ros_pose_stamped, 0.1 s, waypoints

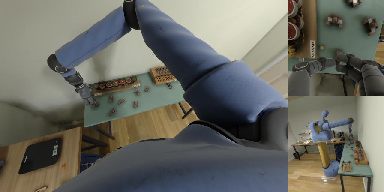R 609 262 870, 0 -1 -100, -100 0 0, 0, tips 0 -13 159, 15 9 160, -15 10 160. Base. Head -16 57. Camera 125 -20 1532, 52 -15 -84, -27 -96 0
pose: {position: {x: 0.6087, y: 0.2622, z: 0.8700}, orientation: {x: 0.709, y: -0.706, z: 0.001, w: 0.003}}
gripper: {position: 0.0003}
thumb: {thumb_x: 0.0000, thumb_y: -0.0134, thumb_z: 0.1585}
index: {index_x: 0.0152, index_y: 0.0092, index_z: 0.1600}
middle: {middle_x: -0.0152, middle_y: 0.0095, middle_z: 0.1596}
base: {forward: 0.0000, left: 0.0000, turn_left: 0.000}
head: {pan: -0.278, tilt: 0.995}

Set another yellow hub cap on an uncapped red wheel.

pose: {position: {x: 0.6351, y: 0.2478, z: 0.8766}, orientation: {x: 0.710, y: -0.704, z: 0.000, w: 0.003}}
gripper: {position: 0.0000}
thumb: {thumb_x: 0.0000, thumb_y: -0.0114, thumb_z: 0.1575}
index: {index_x: 0.0152, index_y: 0.0083, index_z: 0.1592}
middle: {middle_x: -0.0152, middle_y: 0.0086, middle_z: 0.1591}
base: {forward: 0.0003, left: 0.0004, turn_left: 0.000}
head: {pan: -0.269, tilt: 0.985}
